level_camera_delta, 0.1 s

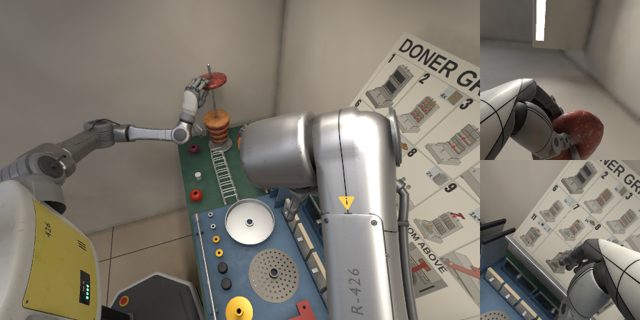R 126 388 234, 0 100 0, 88 0 47, 104, tips 9 -10 133, 25 112 135, 7 113 135, -11 113 131. L -157 507 855, 44 -4 90, -1 100 4, 13, tips 16 -36 133, 23 -65 135, 7 -64 135, -12 -61 131. Base. Camera 899, -3 75 66, 100 4 0

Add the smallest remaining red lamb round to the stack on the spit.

R500500500500500500500t500500500m500500500r500500500 L500549500500500500487t498463483i498523490m499510495r500506498 B500500500
